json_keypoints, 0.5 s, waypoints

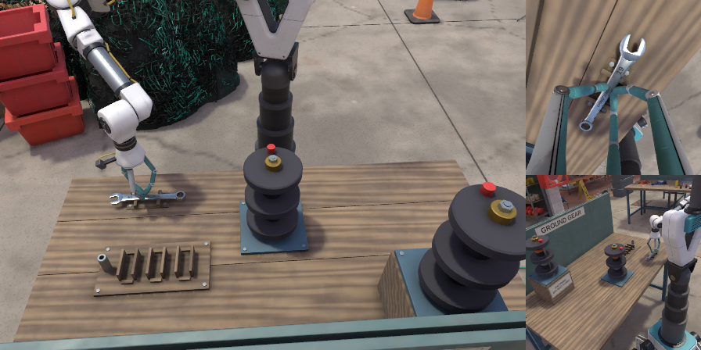R 474 -300 33, 0 0 -100, -94 -33 0, 7, tips 0 -18 198, 3 4 198, -5 4 198. Base. Camera 1139 296 971, -65 -20 -73, -29 96 -1
{"arm": {"points": [473.4, -300.1, 153.2, 486.4, -295.2, 33.3, 460.9, -304.2, 33.2], "thumb": [0.0, -18.3, 198.2], "index": [2.9, 4.1, 198.4], "middle": [-5.0, 3.9, 198.1]}, "base": [0.0, 0.0, 0.000]}

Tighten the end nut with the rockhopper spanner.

{"arm": {"points": [473.6, -298.3, 164.8, 498.1, -289.9, 44.8, 449.0, -305.8, 44.8], "thumb": [0.0, 7.0, 189.0], "index": [-27.3, -15.7, 180.3], "middle": [24.3, -13.9, 181.0]}, "base": [0.0, -0.2, 0.000]}
